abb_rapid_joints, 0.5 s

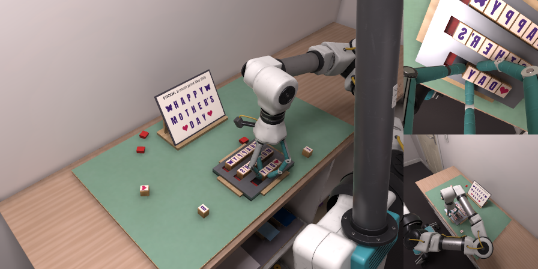R joints 124 52 -86 130 -70 98 -10, 384 -142 40, 0 -2 -100, -1 -100 2, 21, tips 0 -15 198, 16 7 198, -16 7 199. Torso joints 153. Base. Camera 17 447 780, 54 -52 -66, -69 -72 0
MoveAbsJ [123.8,52.1,-85.7,129.7,-70.0,98.0,-10.3], vmax, fine, tool0;
g_MoveTo 21.0;
Set_thumb [0.0,-15.0,197.9];
Set_index [16.5,7.5,198.5];
Set_middle [-16.2,7.0,198.7];
Set_torso [152.8];
Set_base [0.0,0.0,0.0];

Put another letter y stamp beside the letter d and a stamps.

g_MoveTo 32.2;
Set_thumb [0.0,-22.2,197.9];
Set_index [22.1,11.3,198.6];
Set_middle [-22.0,10.8,198.9];
Set_base [0.0,-0.1,0.0];
